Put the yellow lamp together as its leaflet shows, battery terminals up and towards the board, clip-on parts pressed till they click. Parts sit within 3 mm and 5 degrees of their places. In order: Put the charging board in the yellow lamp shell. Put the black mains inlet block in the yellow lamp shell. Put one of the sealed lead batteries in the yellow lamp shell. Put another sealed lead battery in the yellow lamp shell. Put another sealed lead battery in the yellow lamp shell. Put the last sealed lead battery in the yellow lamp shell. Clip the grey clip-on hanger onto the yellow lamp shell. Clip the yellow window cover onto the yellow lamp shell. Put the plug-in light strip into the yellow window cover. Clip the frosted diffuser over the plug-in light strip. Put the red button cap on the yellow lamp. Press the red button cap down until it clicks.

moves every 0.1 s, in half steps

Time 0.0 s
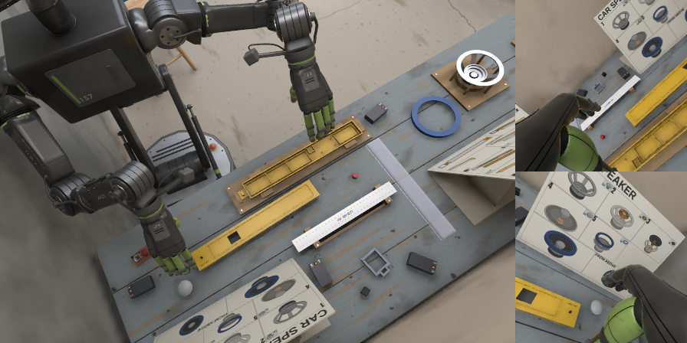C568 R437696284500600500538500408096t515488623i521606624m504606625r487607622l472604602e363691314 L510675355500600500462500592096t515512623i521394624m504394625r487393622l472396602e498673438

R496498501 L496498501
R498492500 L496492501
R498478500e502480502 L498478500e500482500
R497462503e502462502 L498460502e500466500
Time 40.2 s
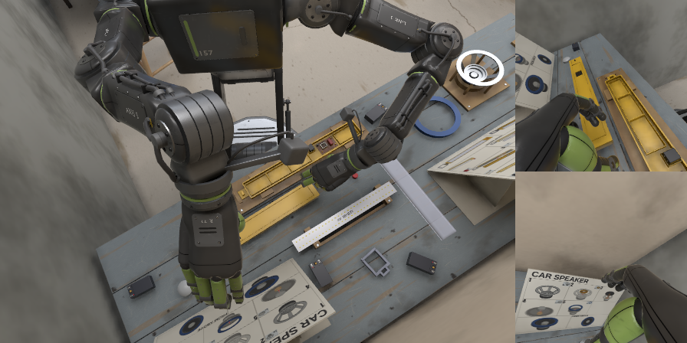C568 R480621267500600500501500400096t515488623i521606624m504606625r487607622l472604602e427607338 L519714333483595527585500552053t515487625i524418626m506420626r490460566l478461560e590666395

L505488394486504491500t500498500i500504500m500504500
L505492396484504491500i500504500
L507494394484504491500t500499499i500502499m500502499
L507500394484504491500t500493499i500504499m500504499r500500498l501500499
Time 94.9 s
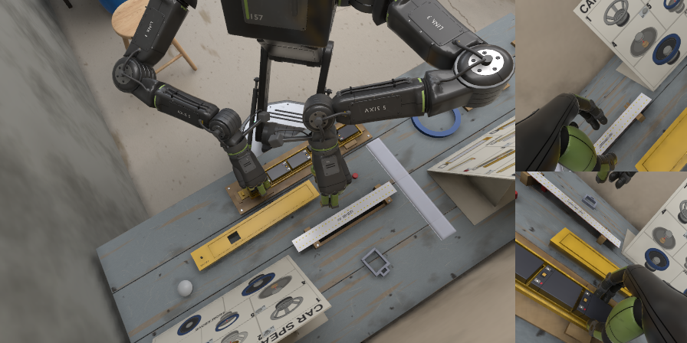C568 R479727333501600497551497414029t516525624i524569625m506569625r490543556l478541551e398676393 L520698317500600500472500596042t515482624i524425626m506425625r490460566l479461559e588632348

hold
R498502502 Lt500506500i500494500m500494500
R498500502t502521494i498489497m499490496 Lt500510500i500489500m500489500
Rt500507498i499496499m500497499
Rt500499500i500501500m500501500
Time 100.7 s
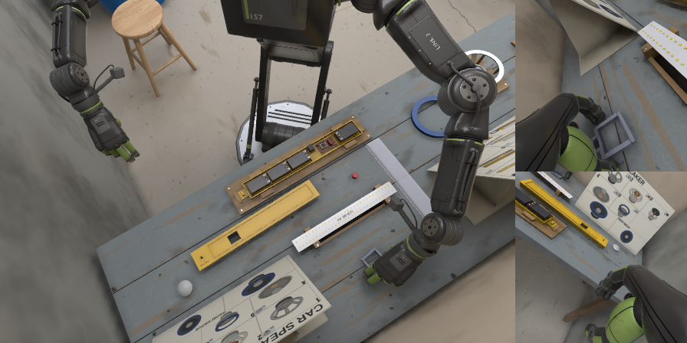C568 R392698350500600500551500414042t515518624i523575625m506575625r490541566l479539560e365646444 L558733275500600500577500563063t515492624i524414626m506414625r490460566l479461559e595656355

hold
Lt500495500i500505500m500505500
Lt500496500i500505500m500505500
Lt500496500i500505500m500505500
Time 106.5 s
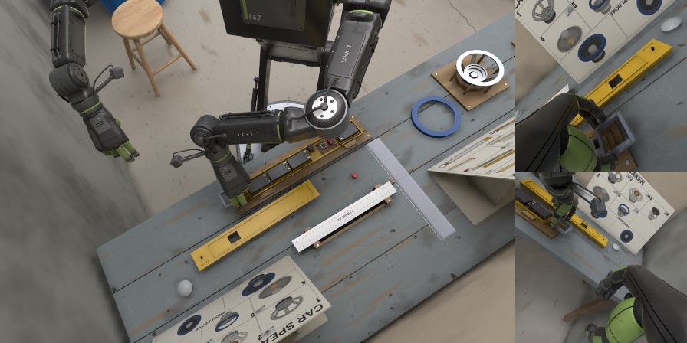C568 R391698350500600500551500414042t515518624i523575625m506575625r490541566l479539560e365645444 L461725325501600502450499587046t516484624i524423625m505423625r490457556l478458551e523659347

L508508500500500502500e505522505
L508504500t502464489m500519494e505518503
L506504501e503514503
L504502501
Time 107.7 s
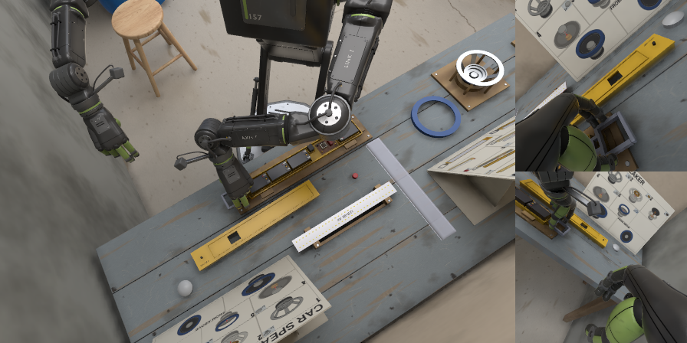C568 R391698350500600500551500414042t515518624i523575625m506575625r490541566l479539560e365645444 L462728325500600502450498587046t515484624i524423625m506423625r490457556l478458551e525665348

L500504502
L502506502
hold
hold
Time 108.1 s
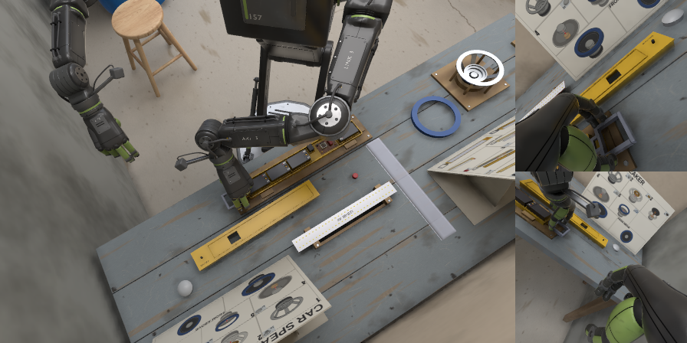C568 R391698350500600500551500414042t515518624i523575625m506575625r490541566l479539560e365645444 L462729325500600502450498587046t515484624i524423625m506423625r490457556l478458551e525667349

L502498502
hold
Lt502463489
L502500502t503459486i498522495m500522493
L502504502500498500500t503458485
L502508502
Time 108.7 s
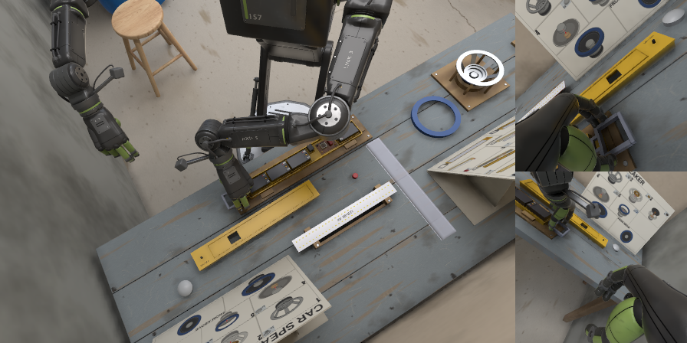C568 R391698350500600500551500414042t515518624i523575625m506575625r490541566l479539560e365645444 L462729325500600502450498586046t514483624i524423625m506423625r490457556l478458551e525667349

L502514502t504458485
L502518502
L502520502
L502522502
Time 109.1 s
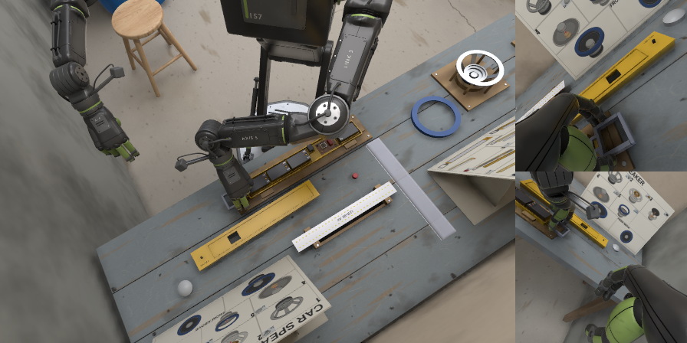C568 R392698350500600500551500414042t515518624i523575625m506575625r490541566l479539560e365645444 L462730325500600501449499586046t514484624i524423625m506423625r490457556l478458551e524667349

L504522501
L505522503
L505520503502500500500
L505514503
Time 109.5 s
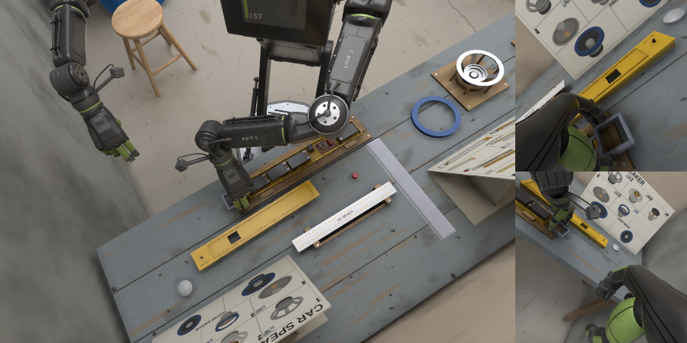C568 R392698350500600500551500414042t515518624i523575625m506575625r490541566l479539560e365645444 L462730325500600501449499586045t513484624i524424625m506423625r490457556l478458551e524667349

L503506503
L503500503
L503494503
L503492503
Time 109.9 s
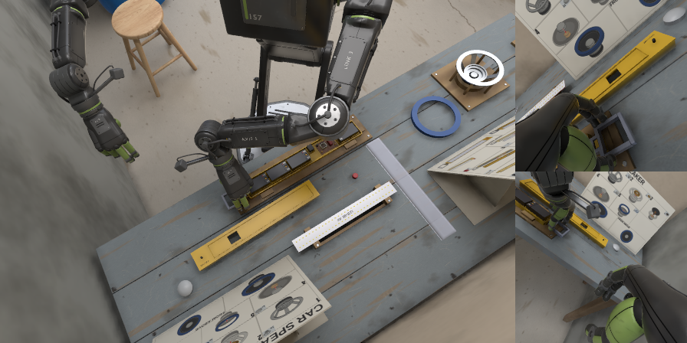C568 R391698350501600500551500414042t515518624i523575625m506575625r490541566l479539560e365645444 L462730325500600502449498586046t514484624i524424625m507423625r490457556l478458551e524667349

L502492502
L502492502
hold
hold
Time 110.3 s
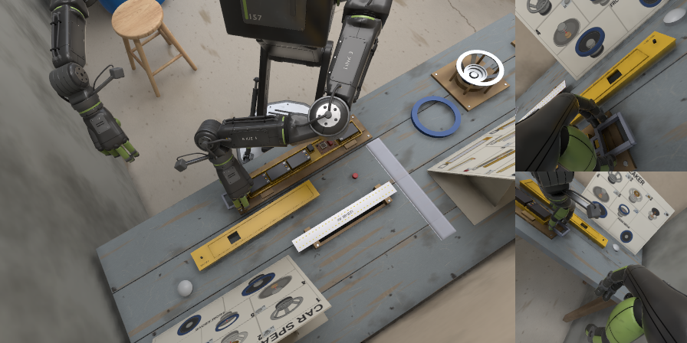C568 R391698350500600500551500414042t515518624i523575625m506575625r490541566l479539560e365645444 L462729325500600502449498586046t514484624i524424625m507423625r490457556l478458551e525667349

hold
L502498502
L502500502t504467491i498516497m499517495
L502500502t501488499i499506500m500506499
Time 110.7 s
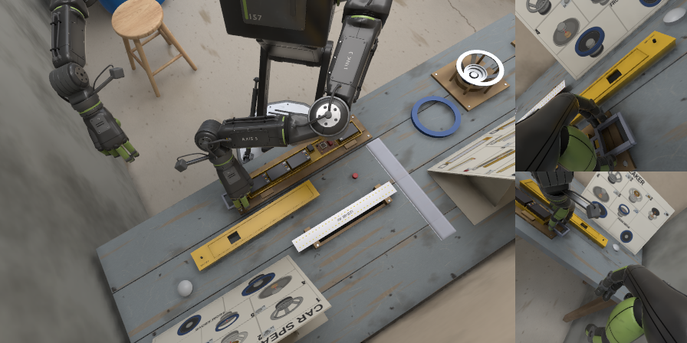C568 R391698350500600500551500414042t515518624i523575625m506575625r490541566l479539560e365645444 L462730325500600502449498586046t514484624i524423625m506423625r490457556l478458551e525667349

Lt500501500i500499500m500499500
Lt500503500i500497500m500497500
Lt500504500i500495500m500495500
Lt501509500i500491500m500491500r500502504l500502504
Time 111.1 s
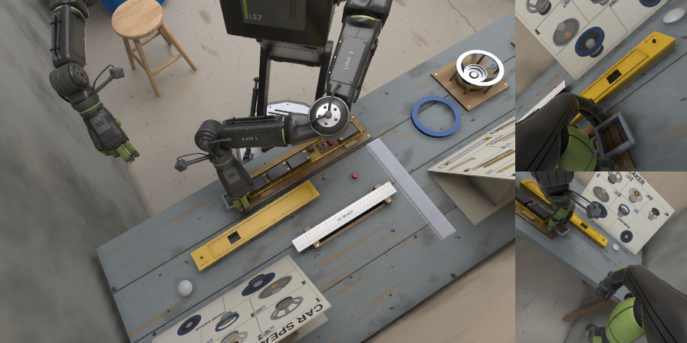C568 R391698350500600500551500414042t515518624i523575625m506575625r490541566l479539560e365645444 L462730325500600502449498586055t514488624i524419626m507418626r490457556l478458551e525667349

Lt501506500i500495500m500495500r500501503l500501503
Lt501502500m500499500r500502506l501502505
Lt500498500r500500504l500500503
L502492502t500498500i499501500r500500504l500500503
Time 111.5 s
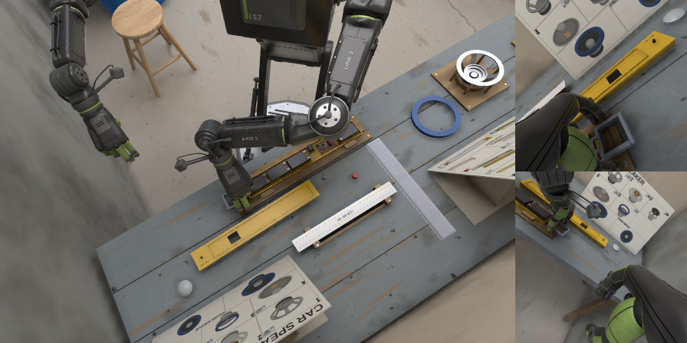C568 R391698350500600500551500414042t515518624i523575625m506575625r490541566l479539560e365645444 L462730325500600502449498586062t515492624i524415626m507415626r490459562l478460556e525667349

L502482502r500500502l500500502
L502470502r500500502
L504462499t500503500i500497500m500496500r500500502l501500501
L511462485l501500501
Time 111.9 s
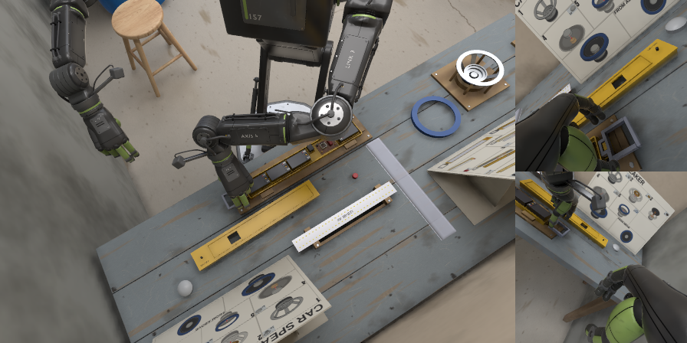C568 R391698350500600500551500414042t515518624i523575625m506575625r490541566l479539560e365645444 L462723324500600502449498586064t515493624i523414626m507413626r490459565l479460558e525665348

L522470470500498500500r500501501
L534476449r500501501l500501501e523476484
L543482435498498500500e529476483
L546494432
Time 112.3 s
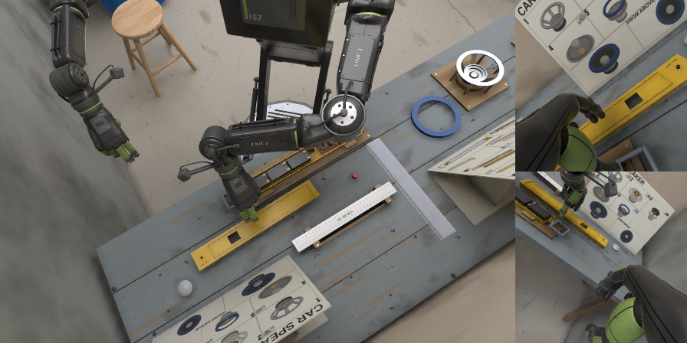C568 R391698350500600500551500414042t515518624i523575625m506575625r490541566l479539560e365645444 L469719312500600501448499586067t515494624i524413626m507412626r490460566l479461559e531660345

L543504437498498500500
L534510449
L525510466
L513506485498500498500
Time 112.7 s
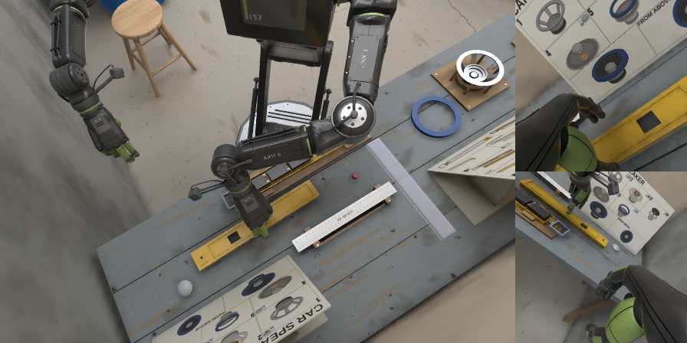C568 R391698350500600500551500414042t515518624i523575625m506575625r490541566l479539560e365645444 L475721302500600501447500585067t515494624i524412626m507412626r490460566l478461559e536660344

L507502496
hold
L502498502
L500498500
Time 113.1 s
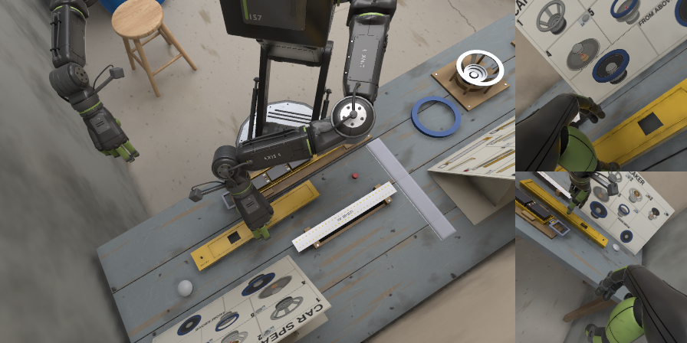C568 R391698350500600500551500414042t515518624i523575625m506575625r490541566l479539560e365645444 L476722302501600500447501585067t515494624i524412626m507412626r490460566l478461559e535660344

L487502499500498502500
L477510497
L481520498
L494528499498500500500
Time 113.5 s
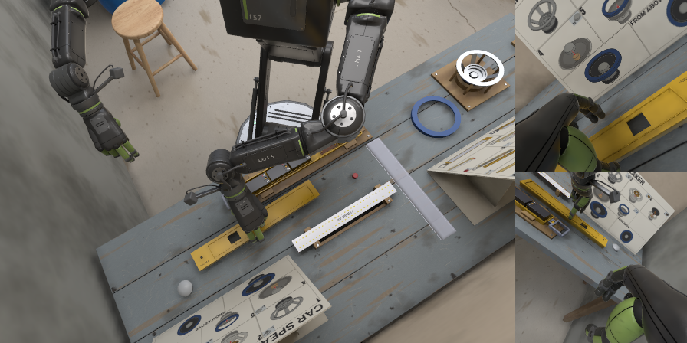C568 R391698350500600500551500414042t515518624i523575625m506575625r490541566l479539560e365645444 L471725301500600500447500585067t515494624i524412626m507412626r490460566l478461559e531662345

L502528502
L504524501
L502518502
L500512502
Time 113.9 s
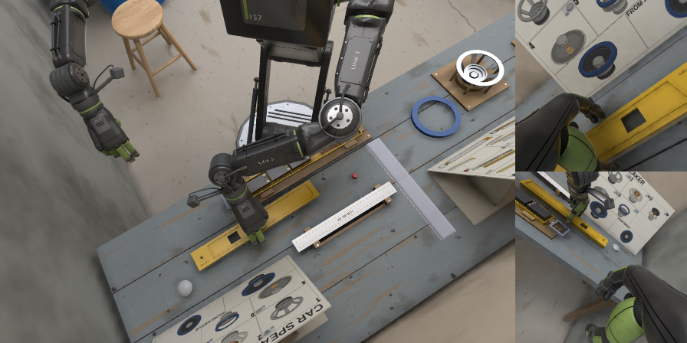C568 R392698350500600500551500414042t515518624i523575625m506575625r490541566l479539560e365645444 L472731301500600500446500584067t515494624i524412626m507412626r490460566l478461559e530665346

hold
hold
Lt500495500i500504500m500505500
L504498501
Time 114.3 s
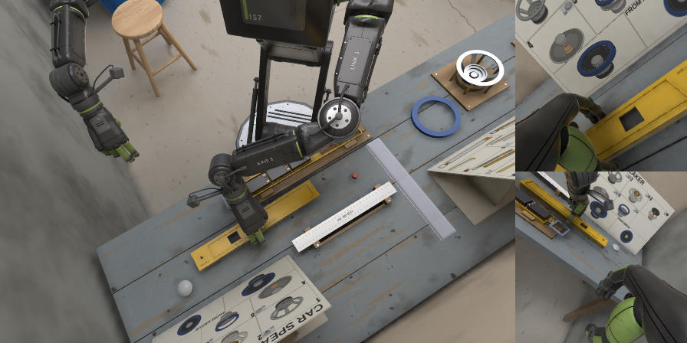C568 R391698350500600500551500414042t515518624i523575625m506575625r490541566l479539560e365645444 L471731301500600500446500584063t515492624i524415626m507414626r490460566l478461559e530665347

Lt500495500i500504500m500505500
Lt500495500i500504500m500505500
Li500504500m500505500
Lt500496500i500505500m500506500
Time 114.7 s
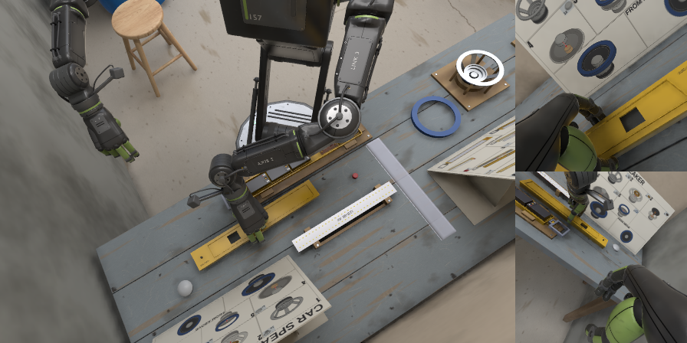C568 R391698350500600500551500414042t515518624i523575625m506575625r490541566l479539560e365645444 L472731301500600500446500584054t515488624i524419626m507419626r490460566l478461559e530665347

Lt500501500i500501500m500500499
Lt501494500i500502500m500503499r500500499
Lt501486498i500505499m500506498r500500497l501500498
Lt501481497i499508499m499509498
L502496502r500500497l501499497
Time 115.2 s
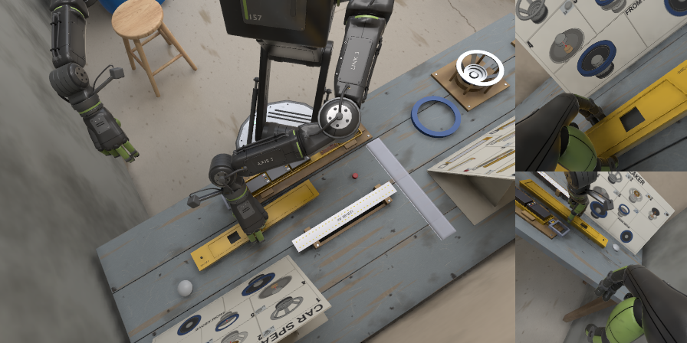C568 R391698350500600500551500414042t515518624i523575625m506575625r490541566l479539560e365645444 L472731301500600500446500584051t515486624i523420625m506420625r490460563l479461557e530665347

L502492502t501482498i499509499m500510498r500500497
L502486502r500500497l500500498e497488497
L502478502r500500497l500500498
L502472502
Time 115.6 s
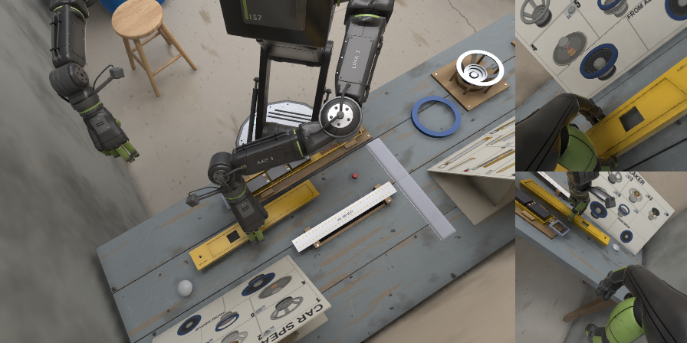C568 R391698350500600500551500414042t515518624i523575625m506575625r490541566l479539560e365645444 L472728301500600500447500585051t515486624i523420625m507420625r490460560l479460554e530663346

L502464502r500499497l500499498
L502462502
L502474502l500499498
L502488502r499499498l500499498
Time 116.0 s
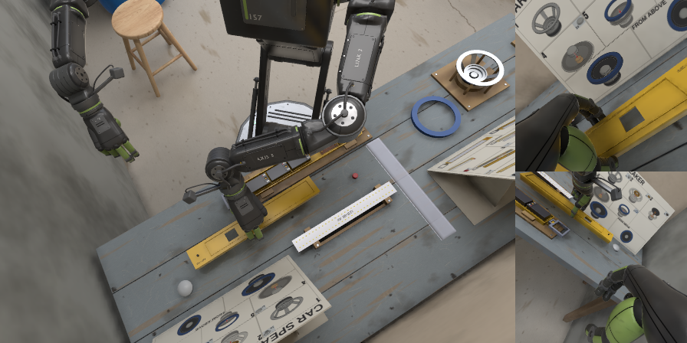C568 R391698350500600500551500414042t515518624i523575625m506575625r490541566l479539560e365645444 L471722301500600500447500585051t515486624i523420625m507420625r490459558l478459552e531661345

hold
hold
L506494507500508500500t500482497r500498499
L511488514500516500500
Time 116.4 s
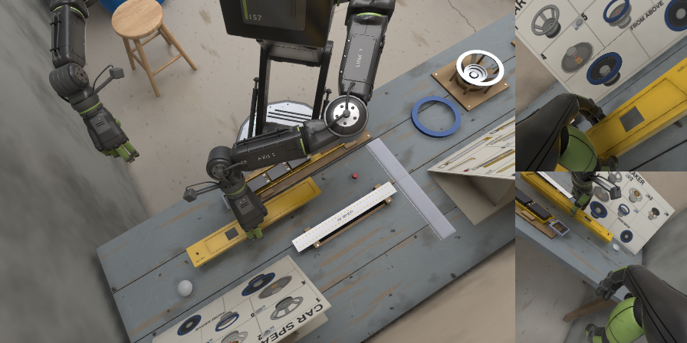C568 R391698350501600500551500414042t515518624i523575625m506575625r490541566l479539560e365645444 L472722302500600500450500587051t515486624i523420625m507420625r490457556l478458551e532660344

L517484519500524500500
L517484521502530500500
L518484525502534500500e549484489
L518484525500536500500e551482490
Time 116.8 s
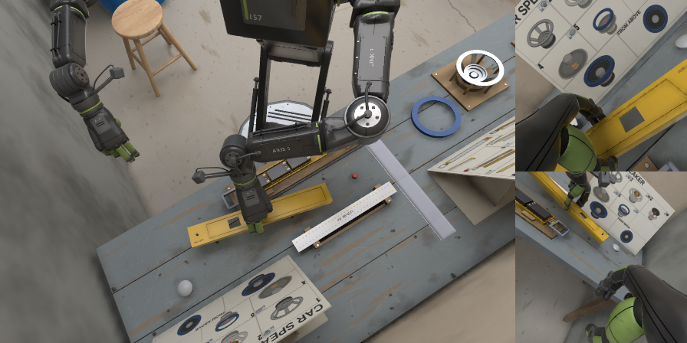C568 R392698350500600500551500414042t515518624i523575625m506575625r490541566l479539560e365645444 L475719307500600500471500596051t514486624i523420625m507420625r490457556l478458551e542658342

L520484526500538500500e552484492
L520486526502538500500
L520488524502538500500
L518490525502536500500
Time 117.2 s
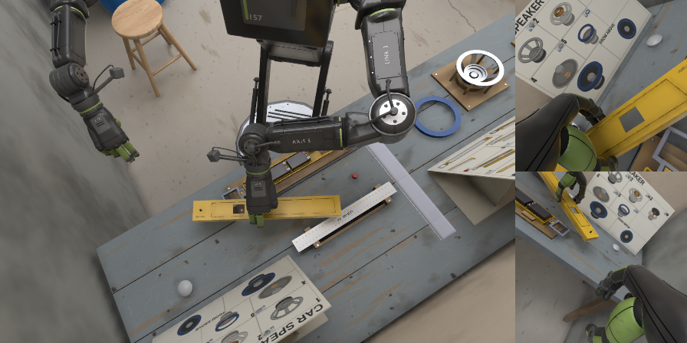C568 R391698350501600500551500414042t515518624i523575625m506575625r490541566l479539560e365645444 L479716312500600500499500600051t514486624i523420625m507420625r490457556l478458551e554655341

L518490525502536500500
L520490524500536500500
L520490524500538500500
L520492524500538500500e542480505
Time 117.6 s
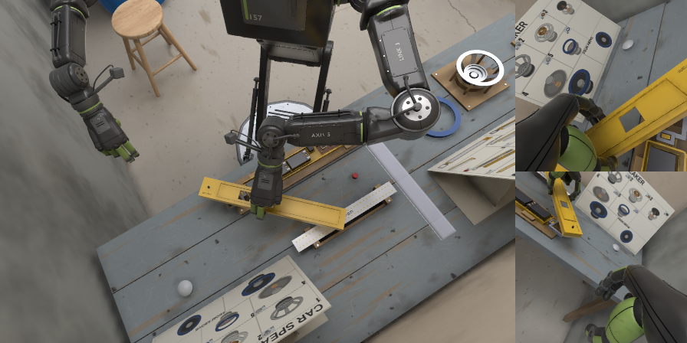C568 R391698350501600500551500414042t515518624i523575625m506575625r490541566l479539560e365645444 L483715317500600500527500596051t514486624i523420625m507420625r490457556l478458551e565653342

L518492525500536500500e538482506
L518494525502536500500
L520496524502538500500
L520494524500538500500
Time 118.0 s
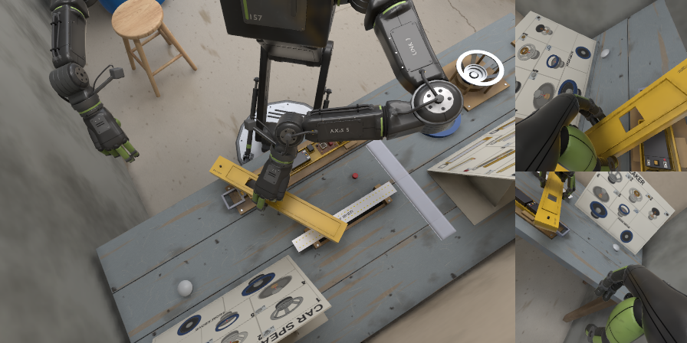C568 R391698350501600500551500414042t515518624i523575625m506575625r490541566l479539560e365645444 L486714322501600500553500585051t514486624i523420625m507420625r490457556l478458551e574650343

L518494525500536500500
L518494525500536500500
L520494524500536500500t502482497m499510498
L520496524502536500500e533476511
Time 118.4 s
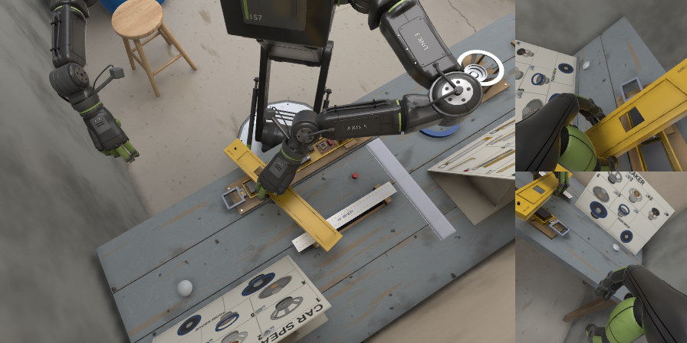C568 R391698350501600500551500414042t515518624i523575625m506575625r490541566l479539560e365645444 L490713327501600499574500567051t515486624i523420625m506420625r490457556l478458551e582648346

L518496525502538500500
L517496523500538500500
L520496524500536500500
L520498524500536500500
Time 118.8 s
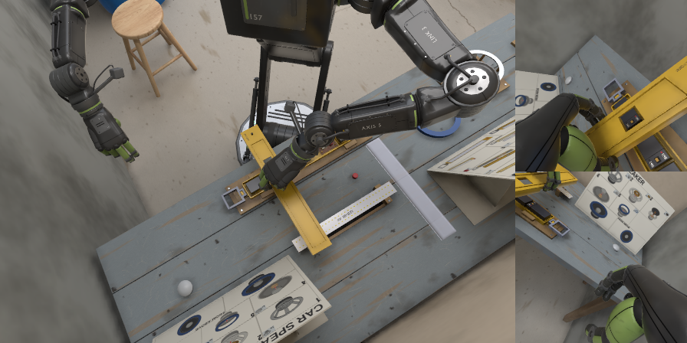C568 R391698350500600500551500414042t515518624i523575625m506575625r490541566l479539560e365645444 L494712332501600499590500544051t515486624i523420625m506420625r490457556l478458551e588644349

L520498524500538500500
L520498524500538500500
L518498525500536500500
L518498525500536500500
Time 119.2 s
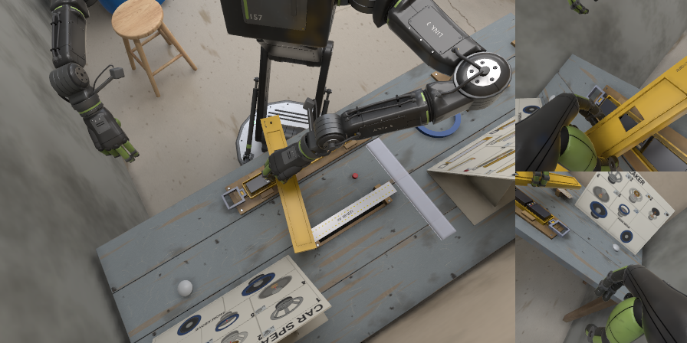C568 R392698350500600500551500414042t515518624i523575625m506575625r490541566l479539560e365645444 L497713337500600498598500518051t515486624i523420625m506420625r490457556l478458551e592640351

L518498525500538500500
L520500524500538498500
L518500525500538500500
L518500525500538500500
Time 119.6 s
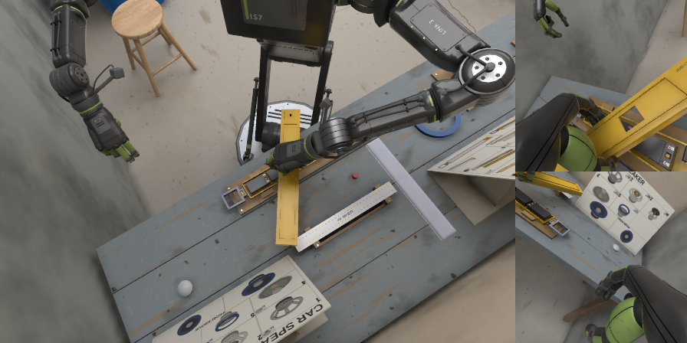C568 R391698350500600500551500414042t515518624i523575625m506575625r490541566l479539560e365645444 L501713342500600498599500489051t515486624i523420625m506420625r490457556l478458551e594639352

L518502525500538500500t500482497i500509499
L518502525500538500500
L518502525500538500500e500504500
L518504525500536500500
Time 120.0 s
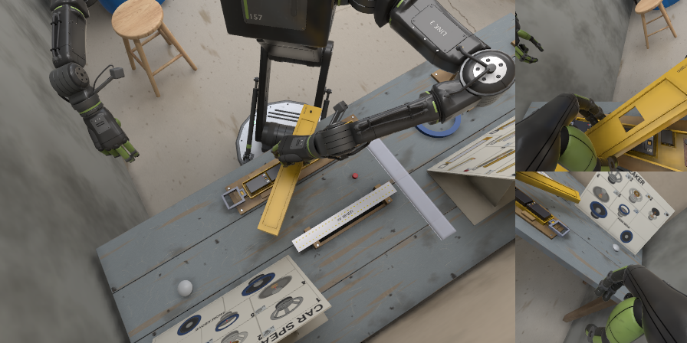C568 R392698350500600500551500414042t515518624i523575625m506575625r490541566l479539560e365645444 L505714347499600498593500462051t515486624i524420625m506420625r490457556l478458551e595641353

L518504525500536500500
L520504526500538500500
L520504526500538500500
L518506527500538498500
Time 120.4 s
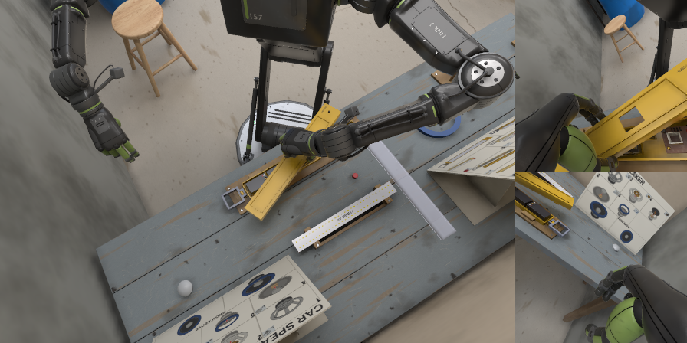C568 R392698350500600500551500414042t515518624i523575625m506575625r490541566l479539560e365645444 L509715353499600498578500438051t515486624i524420625m506420625r490457556l478458551e595643353

L518506527500538500500
L518506525500536500500
L518508525500532500500e490500494
L515508521500530500500
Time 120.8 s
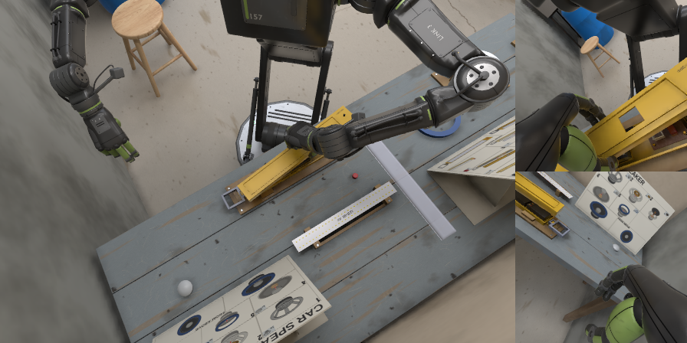C568 R392698350500600500551500414042t515518624i523575625m506575625r490541566l479539560e365645444 L512717358498600498560500420051t514486624i524420625m506420625r490457556l478458551e594645352

L512506518500524500500
L509504514500516500500
L506502509500508500500
hold
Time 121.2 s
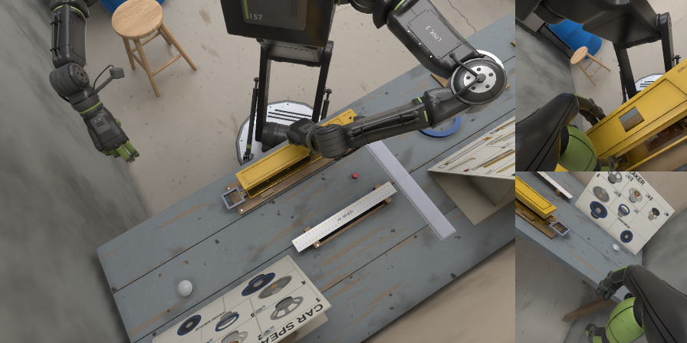C568 R392698350500600500551500414042t515518624i523575625m506575625r490541566l479539560e365645444 L513718360497600498551500414051t514486624i524420625m506420625r490457556l478458551e593645351

hold
hold
L510498491502500498500
L517500486502498498500
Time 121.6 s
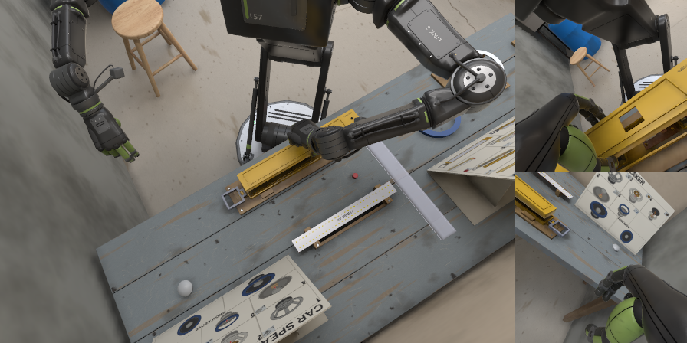C568 R391698350500600500551500414042t515518624i523575625m506575625r490541566l479539560e365645444 L514718359499600499551500414051t514486624i524420625m506420625r490457556l478458551e593645351

L514508489502498498500
L507516496
L504520499
L502520502
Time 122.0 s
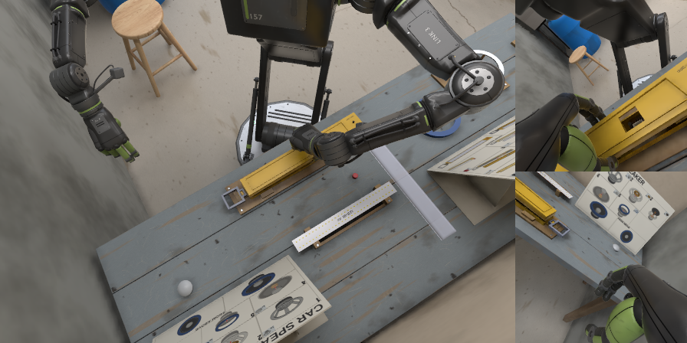C568 R392698350500600500551500414042t515518624i523575625m506575625r490541566l479539560e365645444 L516722357500600500552500414051t514486624i524420625m506420625r490457556l478458551e593647352

L502514502
L502510502
L502506500
L502504500
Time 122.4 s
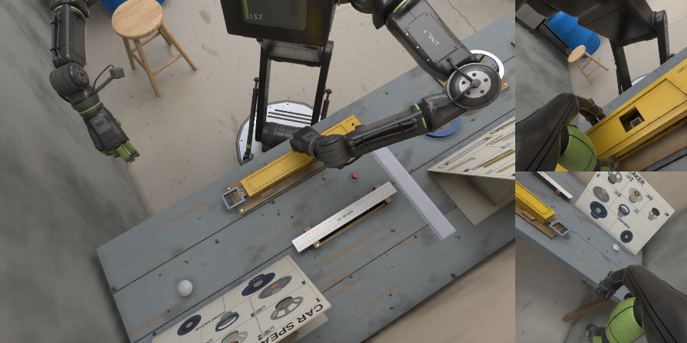C568 R392698350500600500551500414042t515518624i523575625m506575625r490541566l479539560e365645444 L516724357500600500552500414051t514486624i524420625m506420625r490457556l478458551e592648352

L502504500498500502500
L500504500
L502504502498502502500
L502504502
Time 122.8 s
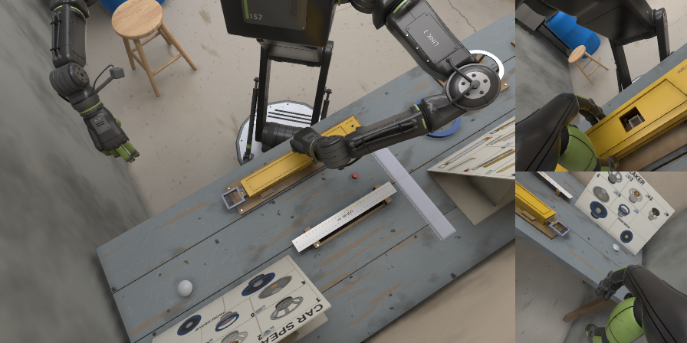C568 R392698350500600500551500414042t515518624i523575625m506575625r490541566l479539560e365645444 L516725357498600499551500414051t515486624i524420625m506420625r490457556l478458551e592649352

L502502502498500502500
L502504502i499509499m500509499
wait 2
R502498502 Lt501477496i499511499m500511498
L502506502t503463490i498518497m500517496r500500501
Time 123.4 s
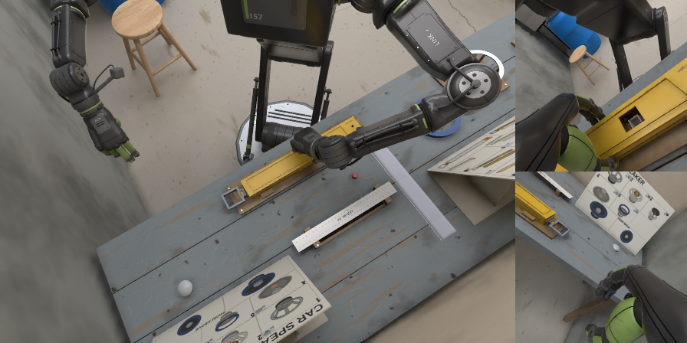C568 R392698350500600500551500414042t515518624i523575625m506575625r490541566l479539560e365645444 L516726357497600499551501414051t515486624i524421625m507421625r490457556l478458551e593649352

L502510502t504456486i498522496m499521494
L502516502t504455485i498523495m499522494
L502522502r500500499
L502528502m499523493e488508494
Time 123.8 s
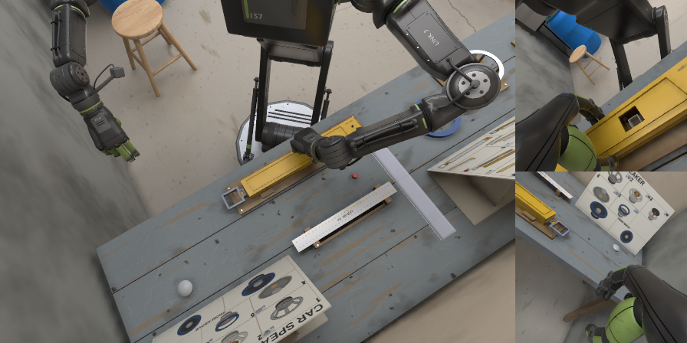C568 R392698350500600500551500414042t515518624i523575625m506575625r490541566l479539560e365645444 L516726357497600499551501414049t515486624i523422625m507421625r490457556l478458551e593650352

L502530502
L502532502
hold
L504528499
L504520499
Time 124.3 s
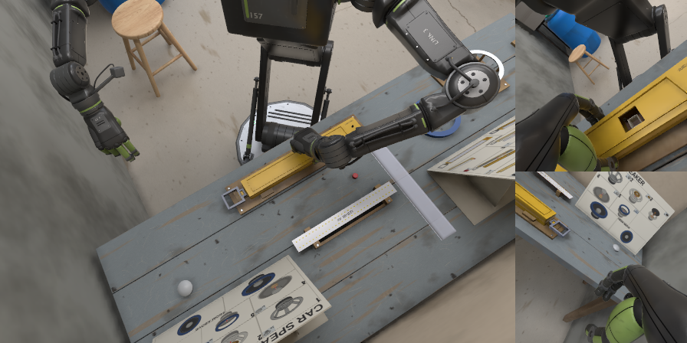C568 R392698350500600500551500414042t515518624i523575625m506575625r490541566l479539560e365645444 L516727357497600498551500414049t515487624i523422625m507422624r490457556l478459551e592649352

L504508499
L502500500
L502494500
L502490500
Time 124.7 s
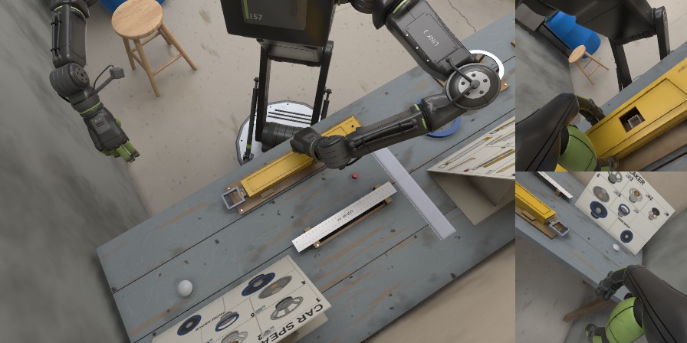C568 R392698350500600500551500414042t515518624i523575625m506575625r490541566l479539560e365645444 L516726357497600499551500414050t515486624i523422625m507422625r490457556l478459551e593649352

L502490500
L500490502
hold
hold
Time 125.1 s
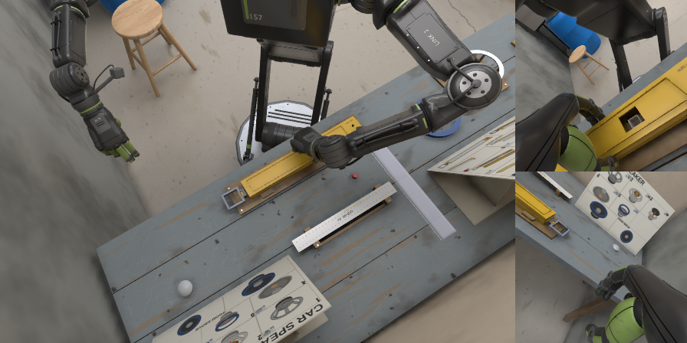C568 R392698350500600500551500414042t515518624i523575625m506575625r490541566l479539560e365645444 L516725357497600499551500414050t515486624i523422625m507422625r490457556l478459551e593649352

hold
L502500502
L502504502t503465491i499517497m499518495
Lt501488499i500506500m500506499
L500498502t500501500i500499500m500499500
